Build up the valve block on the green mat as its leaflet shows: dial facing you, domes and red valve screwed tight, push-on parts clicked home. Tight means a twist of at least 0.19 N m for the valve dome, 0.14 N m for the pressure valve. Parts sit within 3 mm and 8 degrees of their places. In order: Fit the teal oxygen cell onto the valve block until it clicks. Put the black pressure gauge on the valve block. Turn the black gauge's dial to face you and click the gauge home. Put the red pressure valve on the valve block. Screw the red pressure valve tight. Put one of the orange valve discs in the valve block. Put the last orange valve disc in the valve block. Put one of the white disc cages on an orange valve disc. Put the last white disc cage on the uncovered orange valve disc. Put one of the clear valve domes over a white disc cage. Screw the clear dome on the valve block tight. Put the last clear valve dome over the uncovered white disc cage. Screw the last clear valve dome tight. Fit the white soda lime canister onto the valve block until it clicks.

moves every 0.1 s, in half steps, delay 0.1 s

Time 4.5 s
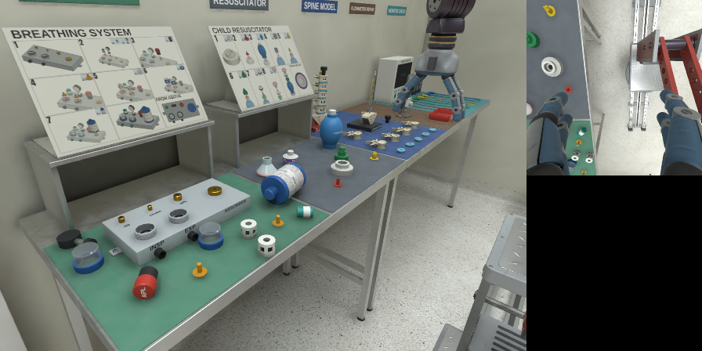C525 R607550463500600500575500434126t518426647i518574647m482574647r482426647e619432387

hold
R497500495500492500500t500504500i500496500m500496500r500504500
R493500488500480500500t500507500i500493500m500493500r500507500
R485498473499460502500t500510500i500490500m500490500r500510500
R477496456497438503500t500510500i500490500m500490500r500510500
R472496444497418503500t500509500i500490500m500490500r500510500
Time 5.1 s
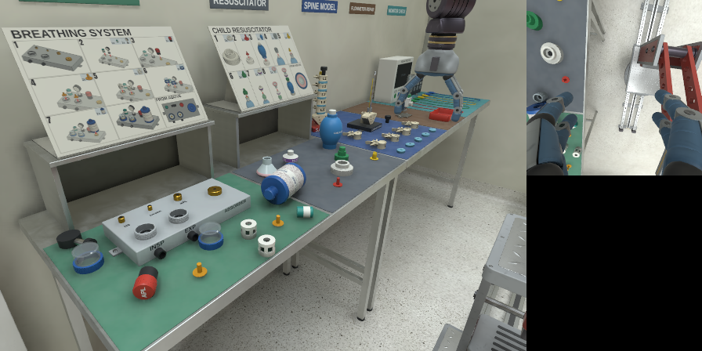C525 R605550460499600499587500451113t518435647i518565647m482565647r482435647e618432385

R468496437499406504500t500506500i500490500m500490500r500510500
R465498434498402506500t500505500i500489500m500489500r500511500
R465496432498400506500t500505500i500489500m500489500r500511500
R465496434498398506500t500507500i500489500m500489500r500511500
R465496432500398506500t500508500i500489500m500489500r500511500
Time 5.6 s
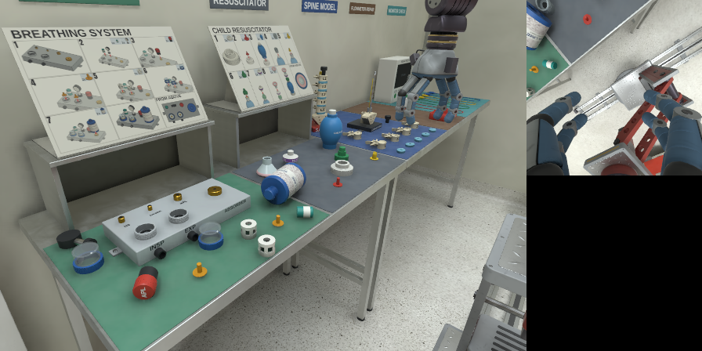C525 R596549442497600496594504534087t518446647i518549647m482549647r482451647e618428374

R465498432500400508500t500508500i500489500m500489500r500511500
R465496432500400508500t500508500i500489500m500489500r500511500
R465496434500400508500t500508500i500488500m500488500r500512500
R465496432501400511500t500508500i500495500m500495500r500505500
R465496432501400511500t500509500i500495500m500495500r500505500
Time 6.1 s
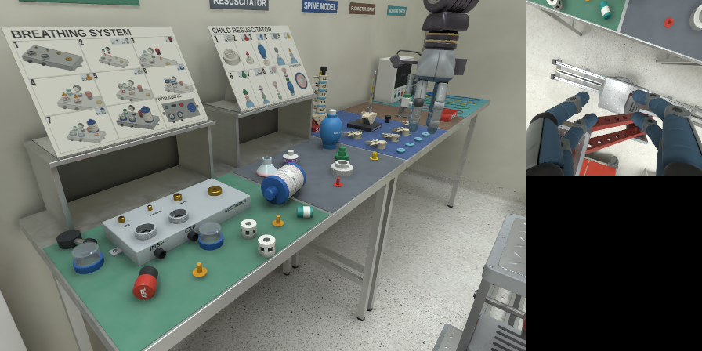C525 R587548425495600494530508595058t518459647i518532647m482532647r482468647e618425362

R465496432501398511500t500510500
R465496434503398511500t500505499i500491498m500491498r500509498
R465496434502400513500t500517496i500474492m500474492r500526492
R465496434502400513500t500502500i500501500m500501500r500499500
R465496432504400514500t500500501
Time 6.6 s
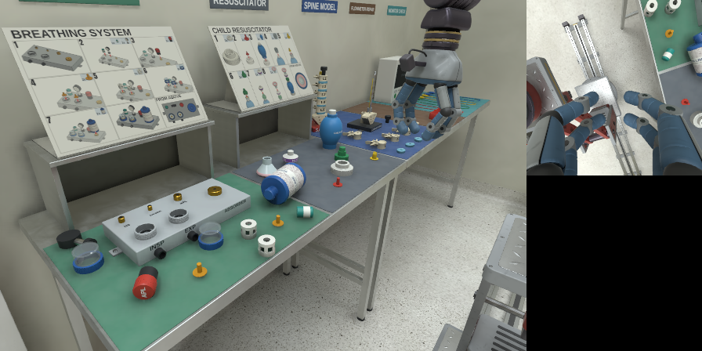C525 R577547405492599490435503576023t518476645i518515643m482515643r482485643e622424350

R465496432506400514500
R465496432506400514500i500506501m500506501r500494501
R465496434504400516500
R465496434506400516500
R465496434506400516500
